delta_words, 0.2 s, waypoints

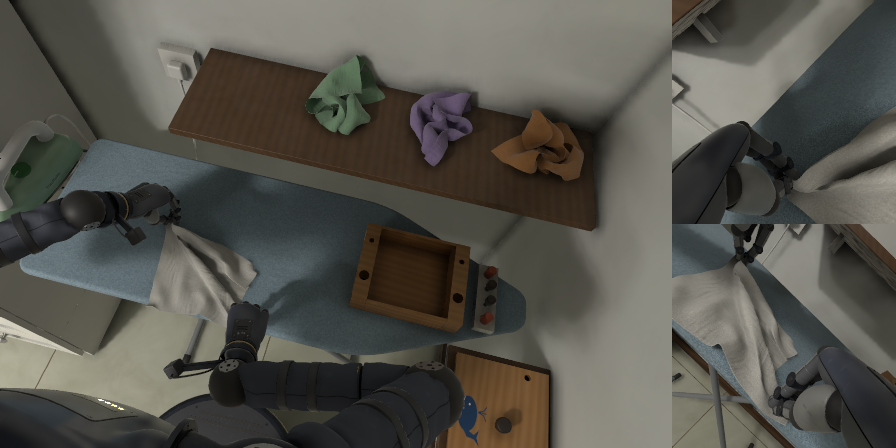R -129 939 253, 0 98 19, 1 -19 98, 0, tips 14 46 124, 23 48 125, 7 51 125, -10 41 57, -21 41 52. L -312 915 482, 12 99 2, -56 9 -82, 0, tips 13 -47 121, 23 -52 125, 7 -54 125, -10 -43 56, -22 -42 51. Base. Camera 1833, 6 88 47, 100 -7 0

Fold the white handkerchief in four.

R right 1 down 2 away 2 tipaway 0t503523490i497489495m499490495r499503498l500500500 L away 1 tipaway 0t508467479i495518491m497521487r500500500l500500500 B500500500
